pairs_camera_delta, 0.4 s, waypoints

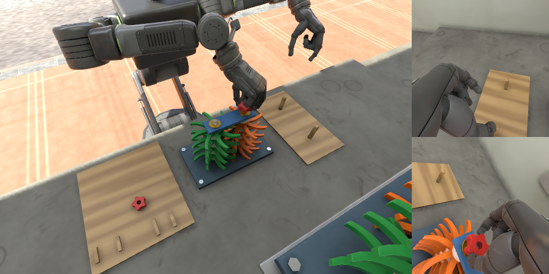R 119 -93 587, 2 60 80, 91 33 -27, 19, tips 14 23 124, 15 69 125, 6 45 62, -10 43 56, -22 42 51. L 323 -279 691, -22 88 43, -89 -36 28, 33, tips 15 -14 124, 15 -80 125, 7 -43 74, -10 -40 66, -21 -39 60. Base. Camera 626, -1 -60 -80

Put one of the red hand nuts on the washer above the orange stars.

R: position x=+0 y=+0 z=-1 rotation rx=+0.3 ry=+10.7 rz=+14.4 grip=-16 thumb thumb_x=+2 thumb_y=+15 thumb_z=-3 index index_x=+2 index_y=-15 index_z=-4 middle middle_x=+0 middle_y=+0 middle_z=+0 ring ring_x=+0 ring_y=+0 ring_z=+0 little little_x=+1 little_y=-1 little_z=+0 | L: position x=-1 y=+0 z=+0 grip=+1 thumb thumb_x=+0 thumb_y=-1 thumb_z=+0 index index_x=+0 index_y=+0 index_z=+0 middle middle_x=+0 middle_y=+0 middle_z=+0 ring ring_x=+0 ring_y=+0 ring_z=+0 little little_x=+0 little_y=+0 little_z=+0 | base forward=+0 left=+0 turn_left=+0.0
